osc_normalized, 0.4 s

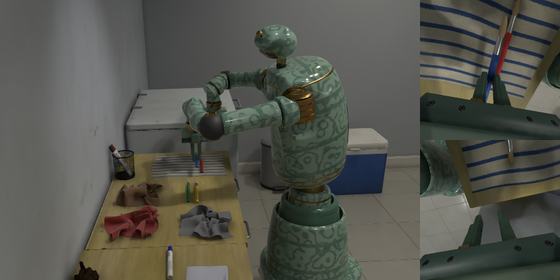R 390 -208 831, 0 -1 -100, 100 -1 0, 30. L 479 10 806, -2 1 -100, -100 1 2, 13. Base. Camera 491 1752 1482, -4 -94 -33, -100 5 -3

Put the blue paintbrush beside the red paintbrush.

[0.000, 0.000, 0.000, 0.000, 0.000, 0.000, 0.45, 0.049, -0.239, -0.096, 0.000, 0.000, 0.000, 0.83, 0.000, 0.000, 0.000]
